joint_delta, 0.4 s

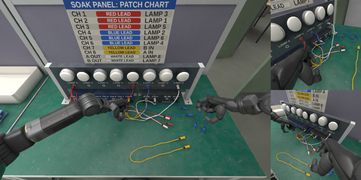R joints -11 78 2 121 97 -50 15, 347 -276 1027, -20 47 -86, 95 31 -6, 13, tips 17 27 106, 17 67 108, 6 43 74, -10 40 66, -21 39 60. L joints 40 41 -61 109 49 -51 43, 419 52 917, -17 -37 -91, -92 40 0, 13, tips 18 -27 107, 17 -67 108, 7 -44 74, -10 -40 66, -21 -39 59. Torso joints 394. Base. Head 0 47. Camera 71 -2 1485, 68 0 -73, 0 -100 0

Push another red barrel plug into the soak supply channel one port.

R506501494502497500505501t500500500i500500500m500500500r500500500l500500500 L499502501500503502498501t499501499i500500500m500500499r500500501l500500500 B500394500
